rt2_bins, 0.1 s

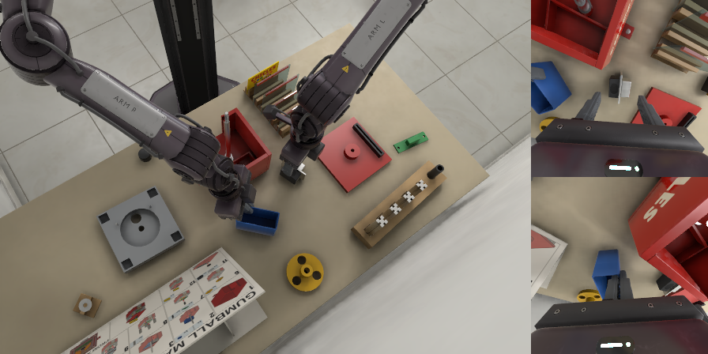R 554 80 863, 13 33 -93, -93 37 0, 2. L 462 214 888, 0 0 -100, -70 72 -1, 66. Base. Camera 816 9 1783, -34 13 -93, 18 98 7

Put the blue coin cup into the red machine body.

0 128 128 134 128 128 128 248 128 128 128 128 128 128 101 128 128 128
